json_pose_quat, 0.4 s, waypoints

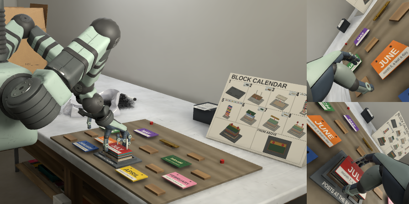R 456 6 52, 1 0 -100, 100 -2 1, 65, tips 12 0 104, 20 78 105, 6 78 105, -8 34 52. L 509 214 69, 1 0 -100, -100 1 -1, 66, tips 13 0 104, 20 -79 105, 6 -79 105, -8 -34 55. Base. Camera -303 -1130 566, 61 75 -25, 78 -62 4
{"right": {"position": [0.456, 0.006, 0.052], "rotation": [0.005, 0.714, 0.700, 0.005], "gripper": 0.065, "thumb": [0.012, 0.000, 0.104], "index": [0.020, 0.078, 0.105], "middle": [0.006, 0.078, 0.105], "ring": [-0.008, 0.034, 0.052]}, "left": {"position": [0.509, 0.214, 0.069], "rotation": [0.005, -0.705, 0.709, -0.005], "gripper": 0.066, "thumb": [0.013, 0.000, 0.104], "index": [0.020, -0.079, 0.105], "middle": [0.006, -0.079, 0.105], "ring": [-0.008, -0.034, 0.055]}, "base": [0.000, 0.000, 0.000]}

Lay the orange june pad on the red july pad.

{"right": {"position": [0.453, -0.007, 0.096], "gripper": 0.066, "index": [0.020, 0.079, 0.105], "middle": [0.005, 0.079, 0.105], "ring": [-0.008, 0.034, 0.055]}, "left": {"position": [0.508, 0.201, 0.066], "rotation": [0.006, -0.705, 0.709, -0.005], "gripper": 0.067}}
